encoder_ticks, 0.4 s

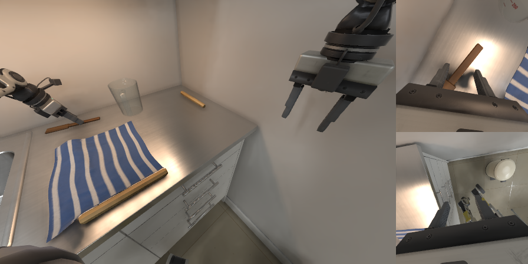R joints 137 35 -118 101 -53 86 -93, 410 -150 1110, 0 0 -100, -53 -85 0, 60. L joints 93 72 -103 36 120 -72 -61, 459 657 938, 39 -14 -91, -35 -94 0, 58. Torso joints 396. Base. Camera 122 20 1278, 73 18 -66, 24 -97 0
3602,2442,700,3194,1440,3024,989,60,3108,2869,873,2459,3414,1229,1350,58,396,0,0,2048

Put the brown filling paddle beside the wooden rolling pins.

3602,2442,700,3194,1440,3024,989,60,3081,2869,878,2461,3428,1247,1344,58,396,0,0,2048
